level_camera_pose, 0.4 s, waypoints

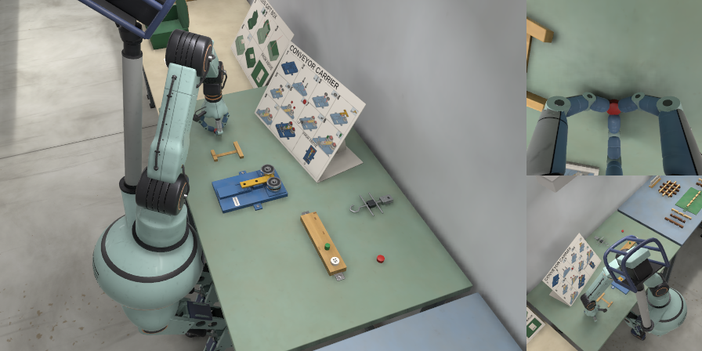R -170 1102 1295, 0 100 -1, -33 1 94, 15, tips 0 -16 132, 13 7 132, -13 7 132. Base. Camera 1105, 0 72 70, 100 0 0
R457775574500600499467501594015t500500500i500500500m500500500 B500500500

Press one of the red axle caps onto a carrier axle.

R457773573500600499467501594000t500510493i485491488m516491488
